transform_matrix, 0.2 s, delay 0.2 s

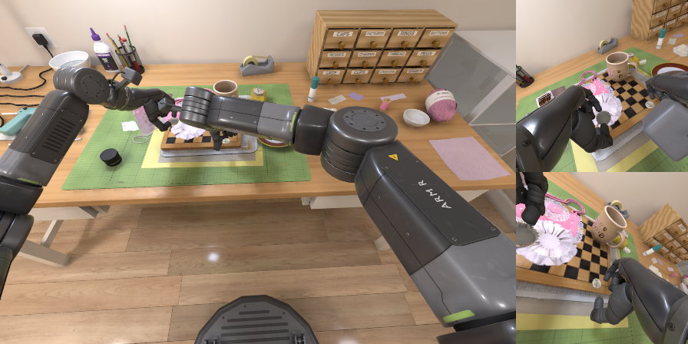R 617 75 49, 0 0 -100, 94 -34 0, 22, tips 17 21 106, 17 72 107, 6 43 74, -10 40 66, -21 39 60. L 642 216 105, -7 -40 -91, -99 17 0, 15, tips 17 -25 106, 17 -66 108, 6 -43 71, -10 -41 62, -21 -39 56. Camera 149 -2 516, 59 -4 -81, -5 -100 1
right matrix: 0.340 0.940 -0.003 0.617 0.940 -0.340 -0.003 0.075 -0.004 -0.002 -1.000 0.049; gripper: 0.022; thumb: 0.017 0.021 0.106; index: 0.017 0.072 0.107; middle: 0.006 0.043 0.074; ring: -0.010 0.040 0.066; little: -0.021 0.039 0.060
left matrix: -0.159 -0.985 -0.067 0.642 -0.899 0.172 -0.402 0.216 0.407 -0.004 -0.913 0.105; gripper: 0.015; thumb: 0.017 -0.025 0.106; index: 0.017 -0.066 0.108; middle: 0.006 -0.043 0.071; ring: -0.010 -0.041 0.062; little: -0.021 -0.039 0.056

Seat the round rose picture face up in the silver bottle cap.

right matrix: 0.338 0.941 0.000 0.620 0.941 -0.338 -0.002 0.081 -0.001 0.001 -1.000 0.036; index: 0.016 0.072 0.108; ring: -0.010 0.040 0.065
left matrix: -0.157 -0.985 -0.067 0.642 -0.900 0.171 -0.402 0.216 0.407 -0.003 -0.913 0.105; gripper: 0.014; index: 0.017 -0.065 0.107; little: -0.021 -0.039 0.057
